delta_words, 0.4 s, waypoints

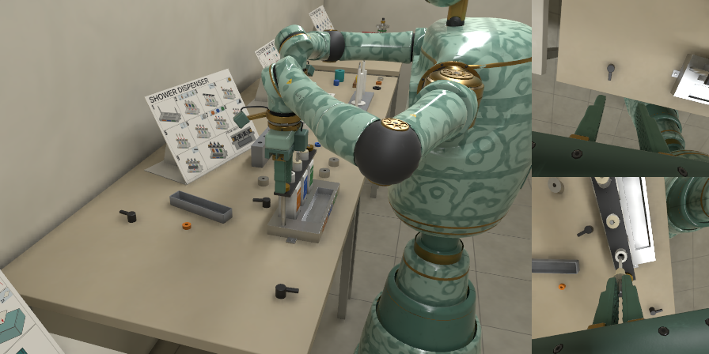R 64 453 1172, -1 100 -1, 95 1 -31, 7. L 36 460 896, 0 100 0, 28 0 96, 39. Base. Camera 730, 0 45 89, 100 0 0

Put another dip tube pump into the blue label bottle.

R right 1 down 50 close 7 L right 0 B500500500
